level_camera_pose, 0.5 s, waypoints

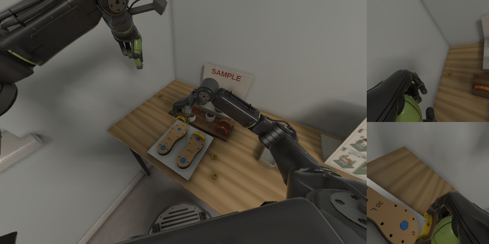R -10 443 411, 0 100 1, -84 0 55, 34, tips 15 13 124, 15 79 125, 6 45 63, -10 43 56, -22 41 51. L -154 202 449, 0 100 0, 19 0 -98, 16, tips 17 -25 106, 17 -69 107, 6 -44 74, -10 -40 66, -21 -39 59. Base. Head -11 49. Camera 533, 0 75 66, 100 0 0
R497611353500600501416500555034t500500500i500500500m500500500r500500500l500500500 L461550362500600500519500402016t500500500i500500500m500500500r500500500l500500500 B500500500 E500500

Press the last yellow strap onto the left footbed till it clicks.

R497614349501600500417500556020t501513499i501487498 L462550362500600500519500402016t499500500
